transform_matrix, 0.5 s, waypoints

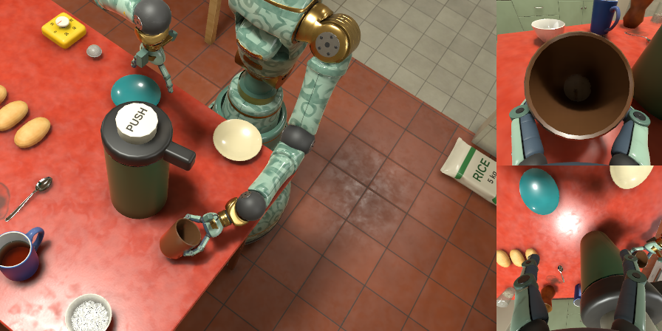R 386 -83 1039, 0 0 -100, 0 100 0, 83, tips 0 -50 96, 0 49 97. L 553 144 810, 79 -49 -37, -53 -85 0, 57, tips 0 33 96, 0 -35 97. Camera 936 370 1918, -49 -17 -85, -56 81 16
right matrix: -1.000 0.001 -0.002 0.386 0.001 1.000 -0.001 -0.083 0.002 -0.001 -1.000 1.039; gripper: 0.083; thumb: 0.000 -0.050 0.096; index: 0.000 0.049 0.097
left matrix: 0.317 -0.529 0.787 0.553 -0.198 -0.849 -0.490 0.144 0.927 0.000 -0.374 0.810; gripper: 0.057; thumb: 0.000 0.033 0.096; index: 0.000 -0.035 0.097

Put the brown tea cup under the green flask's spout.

right matrix: -1.000 0.001 0.000 0.386 0.001 1.000 -0.002 -0.083 0.000 -0.002 -1.000 1.039
left matrix: 0.290 -0.636 0.715 0.484 -0.239 -0.772 -0.589 0.112 0.927 0.000 -0.376 0.840; gripper: 0.042; thumb: 0.000 0.003 0.089; index: 0.000 0.013 0.077
